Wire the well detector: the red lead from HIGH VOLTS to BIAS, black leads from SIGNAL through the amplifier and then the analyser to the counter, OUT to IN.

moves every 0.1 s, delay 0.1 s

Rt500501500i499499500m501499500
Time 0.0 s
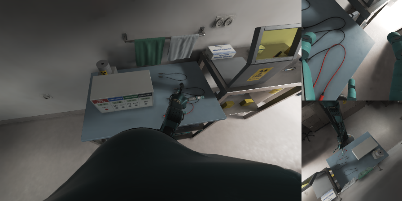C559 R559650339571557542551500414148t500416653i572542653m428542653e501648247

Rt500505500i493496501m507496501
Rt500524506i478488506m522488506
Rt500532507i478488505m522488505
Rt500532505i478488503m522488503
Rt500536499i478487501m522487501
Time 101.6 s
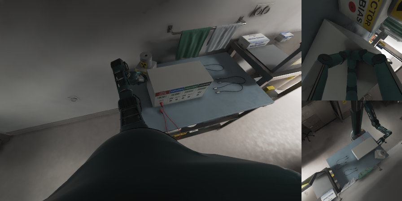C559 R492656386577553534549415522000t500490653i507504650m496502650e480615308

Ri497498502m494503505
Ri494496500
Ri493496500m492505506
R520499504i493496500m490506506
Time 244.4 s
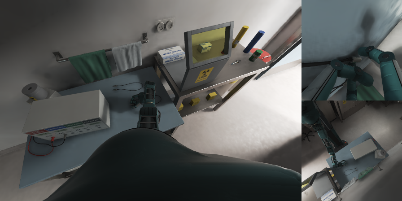C559 R467698356425564483438423485033t500530606i519511653m481511653e499626301

Ri481489490m519489490
Ri482489489m518489489
Ri482490488m518490488
hold
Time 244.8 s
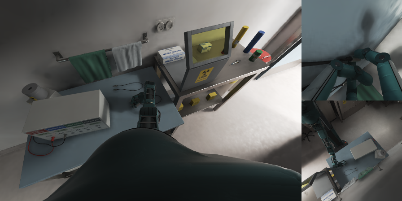C559 R467697356425564483438423485022t500530607i512507651m488507651e499626301

hold
Rt500500499
Rt500500498
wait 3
R500498500
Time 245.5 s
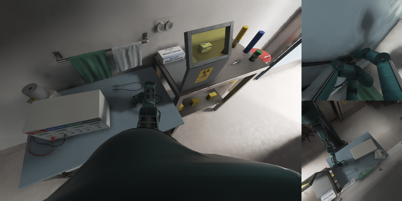C559 R467697356425564482438423485022t500530605i512507650m488507650e499626301

R500493500
R500488500
R500485500
R500485500
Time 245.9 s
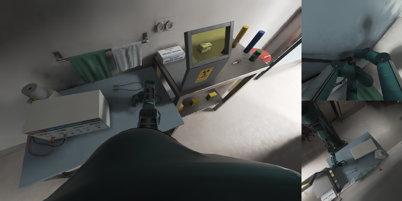C559 R467693356425564483438423485022t500529605i512507650m488507650e499628299

R500487499
R500491500
R500494500
R500496500
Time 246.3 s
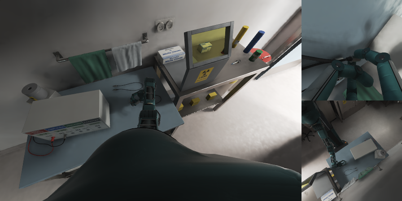C559 R467689356425564483438423485022t500530605i512507650m488507650e499628298

hold
hold
hold
R510499486500499499500
R520498470500498499500
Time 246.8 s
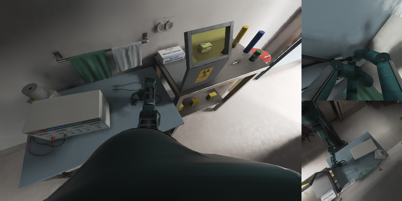C559 R467688355425564482438423485022t500530605i512507650m488507650e500630295

R523497459500497499500
R521494454500496500500
R513496451500496502500
R503499451499495504500
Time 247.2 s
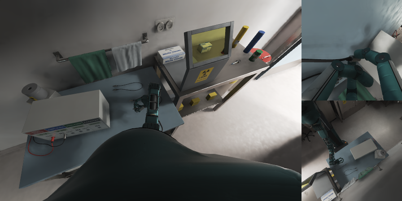C559 R477686334427565479438424481022t500530605i512507650m488507650e502641277

R491504452498494508500
R483508454497494511500
R478508454497494512500
R474505456498495510500
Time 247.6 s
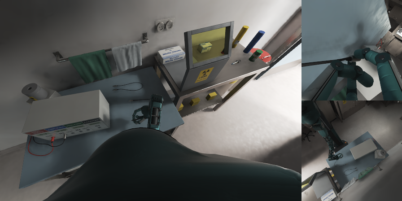C559 R472688315421555472449416479022t500530605i512507650m488507650e501646260

R467502462
R460500467499500500500
R458497468499501498500
R460495467499501498500
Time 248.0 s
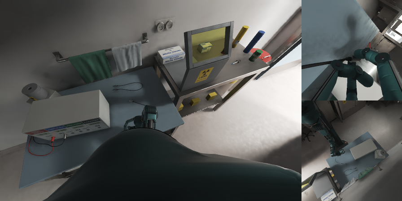C559 R457689298420550468454414479022t500529605i512507650m488507650e499648246

R461494467500501498500
R460493469500501498500
R457493473500500498500
R455494476500499499500
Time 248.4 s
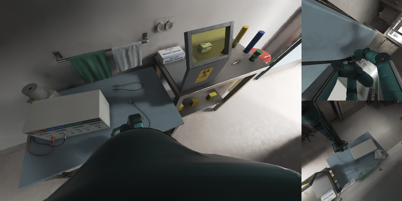C559 R437686283422554469450416480022t500530605i512507650m488507650e502648238

R455494475500499499500
R456494473
R456493471500504498500
R456493470500509496500
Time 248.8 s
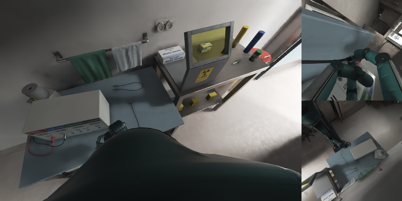C559 R420683272423555469449417480022t500530605i512507650m488507650e502648241

R459493469500512495500
R462493468501513496500
R469492470501512498500
R479492474501510499500
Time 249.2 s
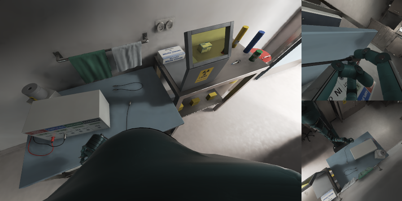C559 R403681258422561483440421489022t500530605i512507650m488507650e497648244

R488490482501507499500
R495490488
R498494495
R500498499
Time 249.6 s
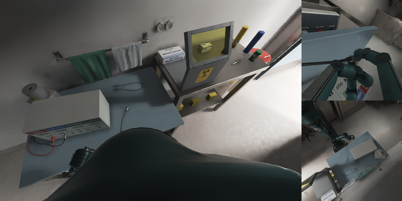C559 R399677251422562491439421493022t500530605i512507650m488507650e495648244

hold
R500500500
R498500498500501500500
R487502489500506500500
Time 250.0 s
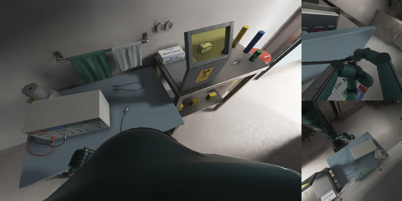C559 R399677250422562490439421493022t500529605i512507650m488507650e494648244

R475504479500510500500
R470504470500512500500
R471503467500514500500
R477502475499515500500
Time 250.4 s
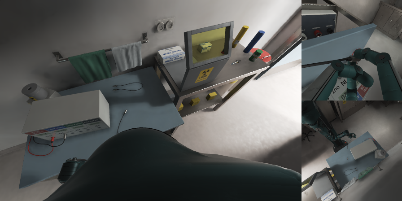C559 R387678239422562505438421504022t500530605i512507650m488507650e485647242

R484501487498516499500
R489501496498517498500
R491501499498517497500
R492500500498517497500
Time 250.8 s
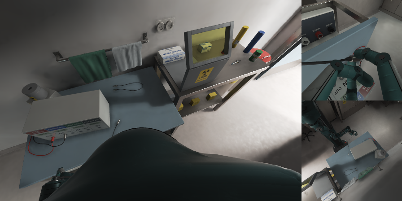C559 R381679235426564521439423520022t500530605i512507650m488507650e475644238

R492499499499517498500
R494498498499516498500
R496497498499517498500
R497497497499517498500
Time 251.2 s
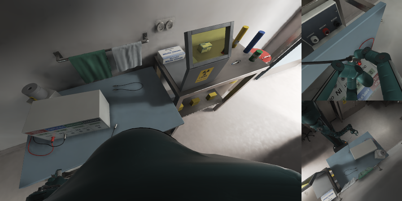C559 R379678235437567540445426538022t500530605i512507650m488507650e467641235

R498496497500517499500
R499494496500516499500
R501493496500513499500
R501495498500508499500
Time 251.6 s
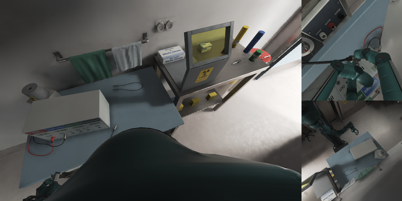C559 R378677234448568552453427550022t500530605i512507650m488507650e461638231

hold
hold
hold
hold
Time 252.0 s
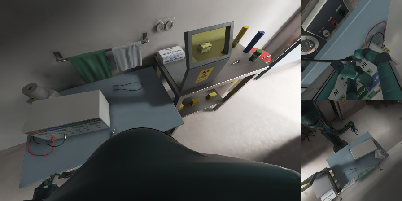C559 R379676234451568554455427552022t500529605i512507650m488507650e460637231

R497501516499505499500
R493502532497510498500
R492501541496513497500
R494501545496514497500
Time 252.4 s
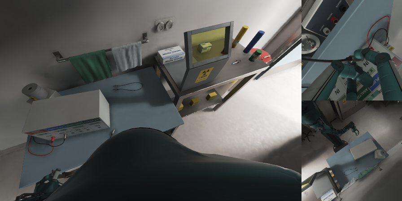C559 R377677243459571557459429558022t500530605i512507650m488507650e456636235

R496501547496514498500
R498500546496514498500
R501499544496513498500
R502499541496512498500
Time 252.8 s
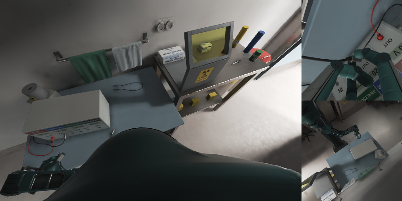C559 R375677264474576560470435570022t500530605i512507650m488507650e450632244

R503499534497510499500
R503499527497508499500
R503499521498507499500
R503499516499505500500
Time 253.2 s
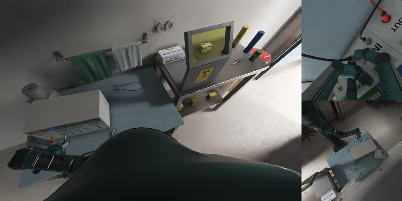C559 R377677278484579559480439577022t500529605i512507650m488507650e447630250

R502500509
R501500503500501500500
hold
hold
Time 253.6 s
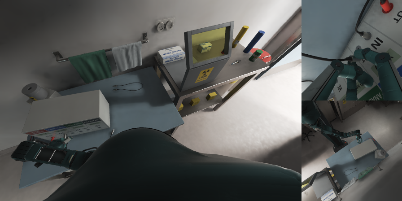C559 R378677281486580559482440578022t500530605i512507650m488507650e447629251

hold
hold
hold
R500499499
hold
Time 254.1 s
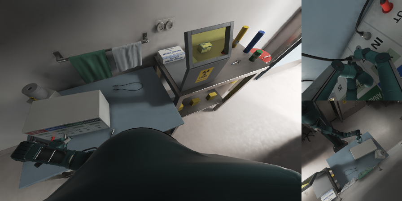C559 R378676281486580559482440578022t500529605i512507650m488507650e447629251

hold
hold
R501507501
R501514503499500500500
R500516505
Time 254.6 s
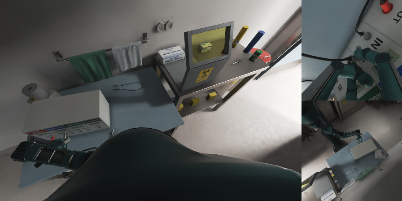C559 R378679281487580559482440578022t500530605i512507650m488507650e447630251

R499514507
R499512508
R499509508
R499506506
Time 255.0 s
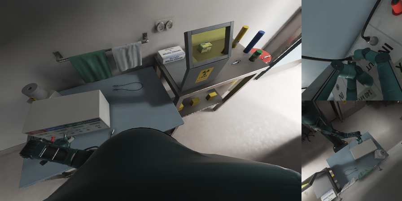C559 R377685284487580558482440578022t500529605i512507650m488507650e447629253

R499504504
hold
hold
hold
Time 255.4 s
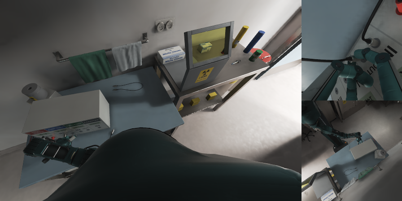C559 R377686286486580558482440578022t500530605i512507650m488507650e446629253

R500500501499501500500
R500500502
R499499503499501499500
R499500503499501499500
R499500503
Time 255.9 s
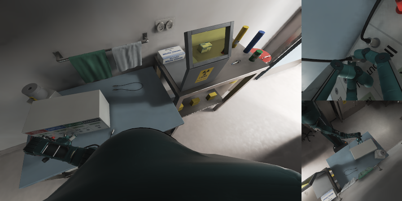C559 R377686287488581557483441579022t500529605i512507650m488507650e445627255

R499500504
R499499504
R499499503
R499499502
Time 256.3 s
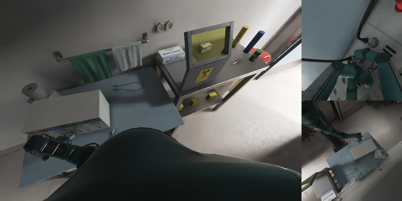C559 R376686288488581557483442580022t500530605i512507650m488507650e444627255

R499500502
hold
R500501502
R501501502
